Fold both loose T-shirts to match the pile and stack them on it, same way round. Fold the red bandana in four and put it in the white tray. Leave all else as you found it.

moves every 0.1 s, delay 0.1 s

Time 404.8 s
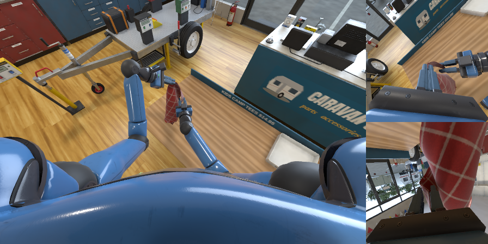C562 R498657380489519598401497489020e549650256 L487620379567564537499550413002e446636299 E500562

hold
hold
hold
hold
hold
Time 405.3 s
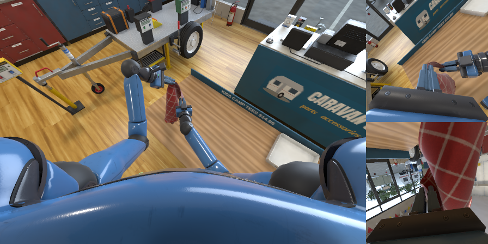C562 R498657380489519598401497489010e549650256 L487620379567564537499550413002e446636299 E500562

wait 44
R500499500500500500495
R500499500500500500495
R500500500500500500495
R500500500
hold
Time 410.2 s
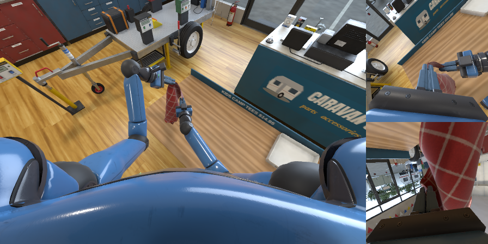C562 R498657380489519598401497489006e549650256 L487620379567564537499550413002e446636299 E500562

hold
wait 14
R503498499500499498500 L501499499499499499500
R506496499500498496500 L502498498499499498500
R509494499499497493500 L503498497499498496500
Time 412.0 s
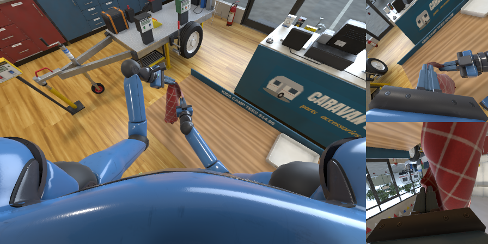C562 R499656379488519597401499488006e549650255 L488620379567564537501549413002e446636299 E500562

R513493498499496490500 L504498497498498495500
R516491497499495488500 L504497496497497494500
R519489498499494486500 L505497495497496493500
R519488498498493485500 L505497495497496492500
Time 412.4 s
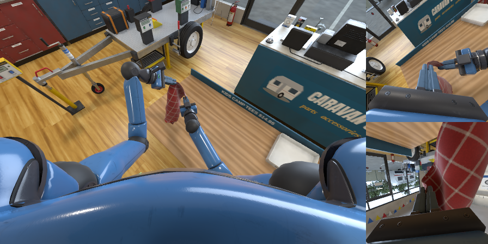C562 R505653379485523596403514481006e551650253 L489619378571560537508546412002e446637297 E500562

R518488497498493484500 L505497495497496492500
R517486497499494484500 L505497495497496493500
R517486498499494485500 L506496495497496493500
R517486498499493485500 L506496495497496492500
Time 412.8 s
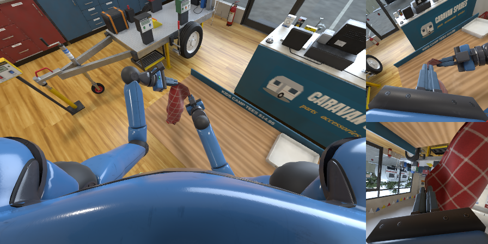C562 R513647378481529594411535471006e552650251 L492618376575553539518540410002e446639293 E500562

R517486497499493484500 L505497495497497492500
R516486497499494484500 L505497495497497493500
R515485497499494485500 L505497496497496493500
R515485497498493485500 L506497495497496492500
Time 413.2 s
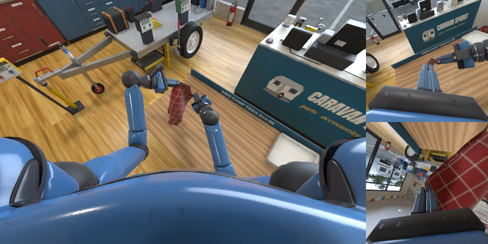C562 R520641376479536591425554462006e552650251 L494616374578547541527533410002e446641290 E500562

R515485497498493485500 L506497495497496492500
R515485498499494485500 L506496495497496492500
R514484498499494484500 L505496495497496493500
R513483497499494484500 L505497495497496493500
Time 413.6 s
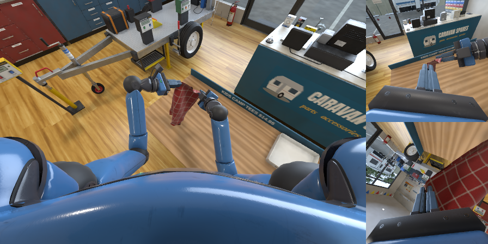C562 R526635375479543588444568454006e552650255 L496615371581539544536525410002e446643285 E500562

R514484497498494485500 L505497496497496492500
R513483497498494485500 L505497496497496492500
R512483497499493485500 L505497495497496493500
R512483497499493485500 L506497495497496493500
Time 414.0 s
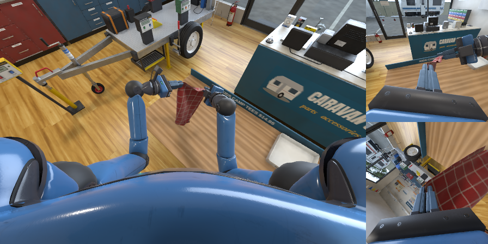C562 R532627374482550585466578447006e551649262 L499614370582532547544516412002e447645281 E500562

R512482497498494485500 L506497495497496492500
R511482497498494485500 L506497495497496492500
R510482497499494485500 L505496495497496493500
R508484497499495487500 L504497496498497494500
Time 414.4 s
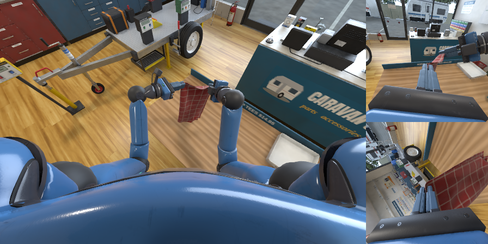C562 R537620372485555582490582443006e551648271 L501612367582525551551507414002e447647276 E500562

R506486497499495489500 L504498497498498495500
R505490498499496492500 L503499497498498496500
R504493499499498495500 L502499498499498497500
R502496499499499497500 L501499499
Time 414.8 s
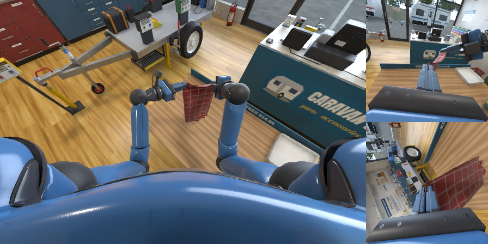C562 R540614371488559580506581442006e551646278 L503612366582521553554500416002e448648272 E500562

hold
hold
hold
hold
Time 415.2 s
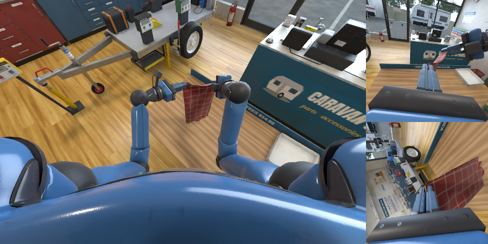C562 R540614371489559580508581441006e550645279 L503612366582521553555500416002e447648271 E500562

hold
hold
hold
hold
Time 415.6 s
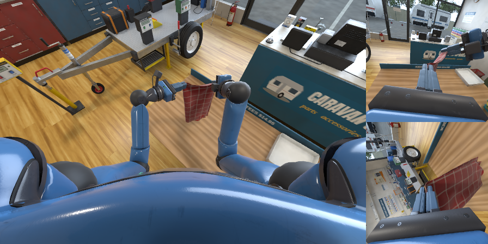C562 R540614371489559580508581441006e550645279 L503612366582521553555500416002e447648271 E500562

hold
hold
hold
hold
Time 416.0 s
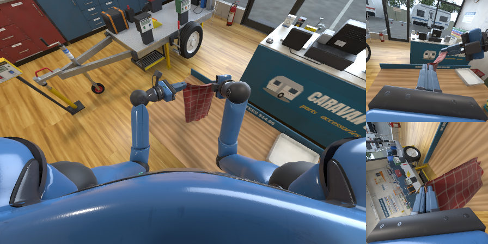C562 R540614371489559580508581441006e550645279 L503612366582521553555500416002e447648271 E500562

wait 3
B500499498
B499496491
B497491481
B496487470
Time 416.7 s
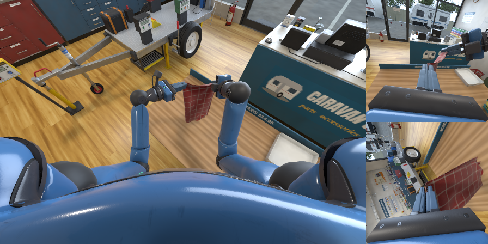C562 R540614371489559580508581441006e551645279 L503612366582520553555500416002e448648271 E500562

B495482460
B493478451
B491475443
B490473436
